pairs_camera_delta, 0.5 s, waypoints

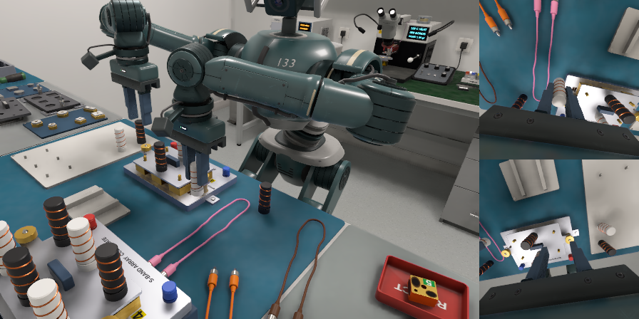R -225 -97 742, -3 88 48, -76 -33 56, 42. L -82 30 629, -2 87 49, -76 -33 56, 22. Base. Camera 430, 3 -87 -49

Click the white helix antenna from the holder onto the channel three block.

R: position x=-79 y=-4 z=+92 rotation rx=+0.3 ry=+0.0 rz=+0.0 | L: position x=-44 y=-39 z=+51 rotation rx=+0.2 ry=-0.1 rz=+0.2 grip=-22 | base forward=+0 left=+0 turn_left=+0.0
